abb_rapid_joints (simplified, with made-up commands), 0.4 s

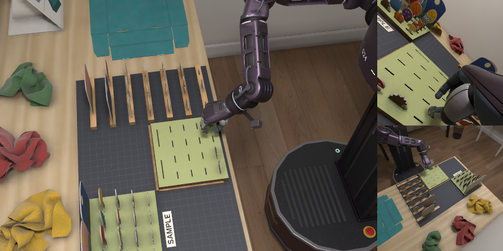R joints 94 11 -118 96 46 -70 104, 546 32 89, 9 -6 -99, 99 -4 9, 7, tips 12 25 104, 13 53 105, 5 37 62, -8 33 56, -18 33 50. Torso joints 654. Base. Camera 727 744 1206, -9 -55 -83, -99 16 0
MoveAbsJ [94.5,10.8,-117.7,96.1,46.0,-70.3,104.1], v10, fine, tool0;
g_MoveTo 7.3;
Set_thumb [12.4,25.1,104.5];
Set_index [13.2,53.1,105.4];
Set_middle [4.8,36.8,62.4];
Set_ring [-7.9,33.5,55.5];
Set_little [-18.2,32.7,49.6];
Set_torso [654.0];
Set_base [0.0,0.0,0.0];

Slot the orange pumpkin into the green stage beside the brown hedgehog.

MoveAbsJ [96.6,25.8,-121.2,98.4,43.4,-57.0,97.2], v300, fine, tool0;
g_MoveTo 6.8;
Set_thumb [12.5,25.2,104.5];
Set_index [12.7,53.4,105.1];
Set_middle [5.2,36.6,62.1];
Set_ring [-7.9,33.9,55.2];
Set_little [-18.1,32.7,49.6];
Set_torso [656.5];
Set_base [0.1,-0.1,0.0];
